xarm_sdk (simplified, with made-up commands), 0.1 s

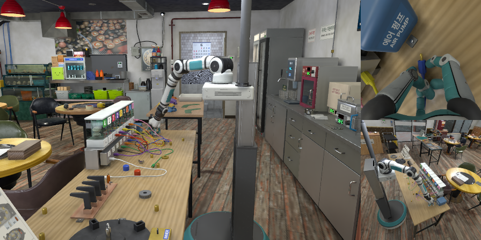R 632 -423 831, 49 -14 -86, -82 24 -51, 39, tips 0 28 98, 22 0 142, 16 22 108, -16 22 108, -18 -6 145. Base. Camera 93 1765 1418, 12 -97 -21, -99 -12 -1
arm.set_servo_cartesian([631.6, -423.2, 831.5, -149.1, 0.0, -106.0])
arm.set_gripper_position(208)
arm.move_thumb(0.0, 27.9, 98.4)
arm.move_index(21.8, 0.4, 142.1)
arm.move_middle(15.7, 22.0, 108.2)
arm.move_ring(-16.2, 21.7, 108.0)
arm.move_little(-17.7, -5.7, 144.9)
base.move(0.0, 0.0, 0.0)

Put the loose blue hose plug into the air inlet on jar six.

arm.set_servo_cartesian([631.3, -422.7, 830.8, -149.1, 0.1, -106.0])
arm.set_gripper_position(206)
arm.move_thumb(0.0, 27.8, 99.7)
arm.move_index(21.8, 4.4, 140.1)
arm.move_middle(15.3, 22.0, 108.9)
arm.move_ring(-16.1, 22.1, 108.3)
arm.move_little(-18.0, -5.5, 145.3)
base.move(0.0, -0.1, 0.0)
